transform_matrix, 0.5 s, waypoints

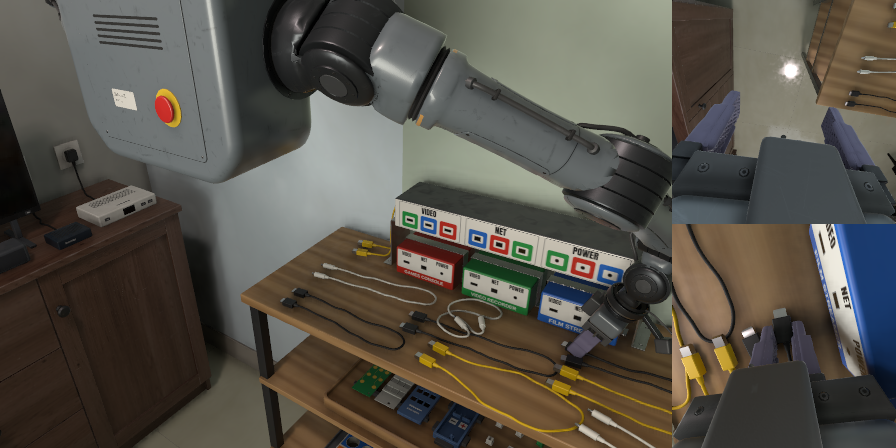R 408 -483 18, 6 40 -91, 99 -13 0, 21. L 360 370 359, 0 0 -100, 0 -100 0, 94. Base. Camera -471 -613 704, 69 55 -46, 60 -80 -5
right matrix: 0.116 0.992 0.055 0.408 0.906 -0.128 0.404 -0.483 0.408 0.003 -0.913 0.018; gripper: 0.021
left matrix: 1.000 0.000 0.000 0.360 0.000 -1.000 0.000 0.370 0.000 0.000 -1.000 0.359; gripper: 0.094
base: 0.000 0.000 0.000

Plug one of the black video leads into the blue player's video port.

right matrix: 0.116 0.992 0.055 0.409 0.906 -0.129 0.403 -0.479 0.407 0.003 -0.913 0.019; gripper: 0.029
